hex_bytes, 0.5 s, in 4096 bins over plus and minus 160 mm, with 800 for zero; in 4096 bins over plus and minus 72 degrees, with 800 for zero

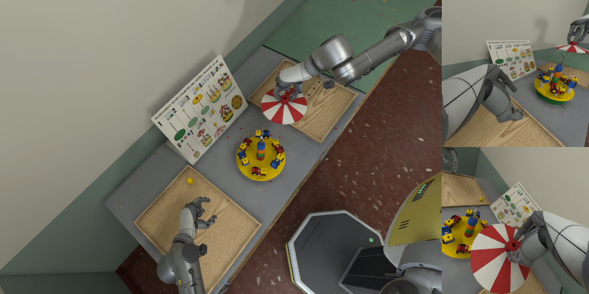R 145 724 553, -4 100 1, -99 -4 16, 14, tips 15 29 134, 17 71 135, 7 48 68, -11 47 60. L -143 839 181, 53 75 39, 40 18 -90, 29, tips 14 -20 134, 16 -82 136, 7 -48 80, -10 -43 71. Base. Camera 1013, -11 89 45, 99 13 0

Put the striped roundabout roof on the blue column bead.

D15A7B6FE800800800FF48008008008008008008008008008008008007F78037FD800800800B90800800800800800800800800800800800800800800800
